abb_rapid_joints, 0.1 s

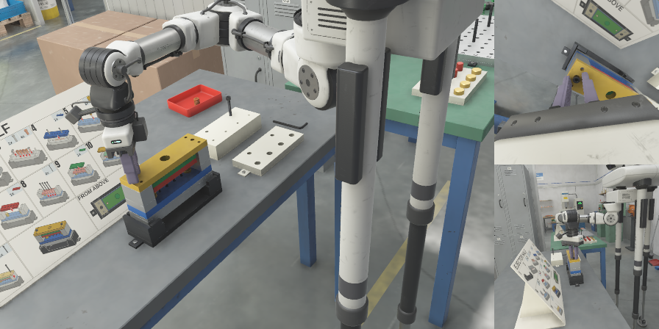R joints 25 90 -82 124 -85 96 -123, 554 239 159, 0 0 -100, 68 -74 0, 21. Torso joints 672. Base. Camera -157 702 698, 55 -62 -56, -79 -61 -10
MoveAbsJ [24.9,90.4,-82.0,124.5,-85.1,96.2,-122.6], vmax, fine, tool0;
g_MoveTo 21.1;
Set_torso [672.3];
Set_base [0.0,0.0,0.0];

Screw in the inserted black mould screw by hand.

MoveAbsJ [24.8,90.0,-81.8,124.5,-85.4,96.7,-143.6], vmax, fine, tool0;
g_MoveTo 0.2;
Set_base [-0.2,0.0,0.0];
